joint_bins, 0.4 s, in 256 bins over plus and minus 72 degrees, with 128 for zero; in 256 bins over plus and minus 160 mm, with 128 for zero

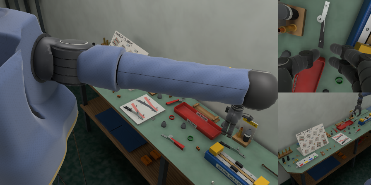R joints 71 93 -100 89 -57 0 -67, 462 -888 137, 6 -3 -100, -89 46 -7, 18, tips 0 -21 177, 15 20 178, -15 19 179. Torso joints 911. Base. Camera -581 -576 1163, 77 14 -63, 20 -98 2

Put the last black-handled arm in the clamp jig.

127 128 129 122 128 132 122 29 128 128 128 128 128 128 128 128 128 128 128 128 128
